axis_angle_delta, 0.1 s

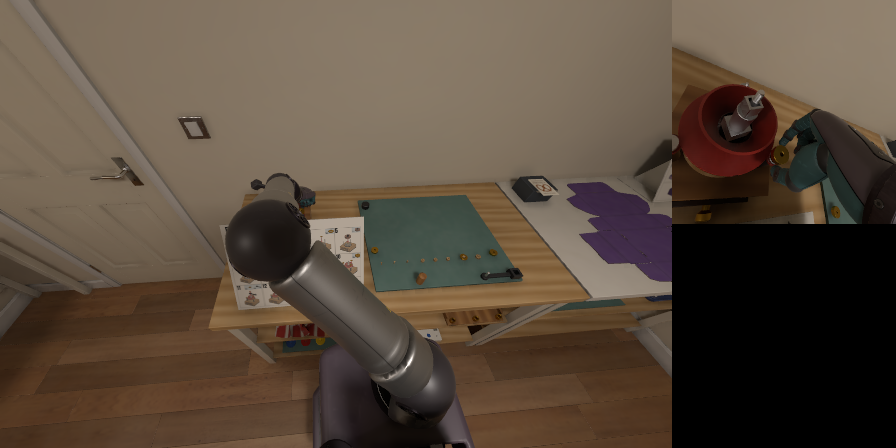R 604 234 160, 1 0 -100, 93 -37 0, 18, tips 13 23 124, 17 69 125, 7 45 69, -10 41 62, -22 41 56. Base. Camera 19 150 759, 65 -5 -76, -8 -100 0

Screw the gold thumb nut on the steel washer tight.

position: 0.0 0.0 0.0; rotation: 0.32 0.65 -0.69 0.2; gripper: 0.9; thumb: -1.5 0.8 0.0; index: 1.5 -0.7 0.0; middle: 0.0 0.0 0.0; ring: 0.0 0.0 0.0; little: 0.1 0.0 0.0
base: 0.0 0.0 0.0
